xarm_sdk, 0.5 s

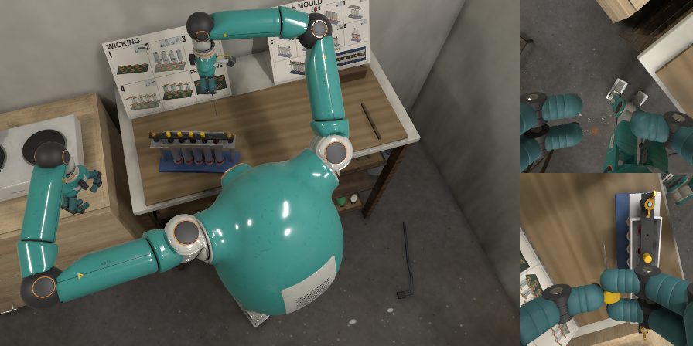R 408 -65 1215, 1 1 -100, -82 58 0, 0, tips 0 -10 128, 12 4 129, -12 7 130. L 325 399 1124, 1 0 -100, 49 -87 0, 32, tips 0 25 129, 12 -24 131, -12 -24 131. Base. Camera -369 249 2193, 40 -25 -88, -55 -84 -2
right.set_servo_cartesian([408.5, -64.6, 1214.6, -179.8, 0.6, -125.3])
right.set_gripper_position(0)
right.move_thumb(0.0, -10.2, 128.2)
right.move_index(11.5, 4.2, 129.4)
right.move_middle(-11.5, 7.3, 129.9)
left.set_servo_cartesian([325.0, 398.9, 1123.9, 179.9, -0.3, 29.1])
left.set_gripper_position(214)
left.move_thumb(0.0, 24.9, 129.2)
left.move_index(11.5, -24.0, 130.6)
left.move_middle(-11.5, -23.9, 130.5)
base.move(0.0, 0.0, 0.0)

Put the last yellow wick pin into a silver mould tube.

right.set_servo_cartesian([358.4, -20.7, 1216.7, -179.7, 0.6, -125.2])
right.move_thumb(0.0, -7.0, 126.6)
right.move_index(11.5, 3.0, 128.4)
right.move_middle(-11.5, 3.8, 128.1)
left.set_servo_cartesian([324.9, 399.0, 1123.9, 179.9, -0.3, 29.1])
left.move_thumb(0.0, 25.7, 129.1)
left.move_index(11.5, -23.9, 130.7)
left.move_middle(-11.5, -24.6, 130.8)
base.move(-0.1, -0.2, 0.0)
